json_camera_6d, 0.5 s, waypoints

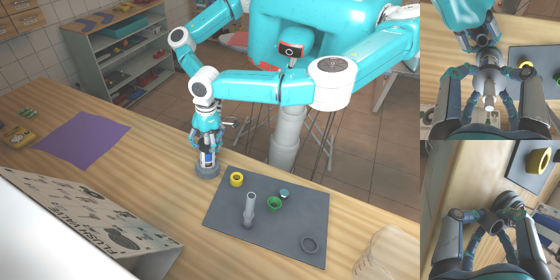R -1 40 897, -8 99 8, -71 0 -70, 30, tips 0 -23 121, 23 0 121, 0 20 120, -19 0 120. L -8 8 775, 2 72 69, 93 -26 24, 52, tips 0 32 122, 33 0 122, 0 -33 122, -32 0 122. Camera 677, -3 -72 -69
{"right": {"position": [-0.001, 0.040, 0.897], "rotation": [0.699, 0.118, -0.705, -0.710, -0.001, -0.704], "gripper": 0.030, "thumb": [0.000, -0.023, 0.121], "index": [0.023, 0.000, 0.121], "middle": [0.000, 0.020, 0.120], "ring": [-0.019, 0.000, 0.120]}, "left": {"position": [-0.008, 0.008, 0.775], "rotation": [-0.354, -0.641, 0.681, 0.935, -0.260, 0.242], "gripper": 0.052, "thumb": [0.000, 0.032, 0.122], "index": [0.033, 0.000, 0.122], "middle": [0.000, -0.033, 0.122], "ring": [-0.032, 0.000, 0.122]}}

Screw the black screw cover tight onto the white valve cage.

{"right": {"position": [-0.004, 0.035, 0.894], "rotation": [0.705, 0.116, -0.699, -0.704, -0.007, -0.711], "gripper": 0.038, "thumb": [0.000, -0.028, 0.121], "index": [0.026, 0.000, 0.122], "middle": [0.000, 0.024, 0.121], "ring": [-0.023, 0.000, 0.121]}, "left": {"position": [-0.006, 0.011, 0.776], "rotation": [-0.340, -0.640, 0.689, 0.940, -0.256, 0.226], "gripper": 0.037, "thumb": [0.000, 0.017, 0.117], "index": [0.008, 0.000, 0.113], "middle": [0.000, -0.008, 0.113], "ring": [-0.009, 0.000, 0.113]}}
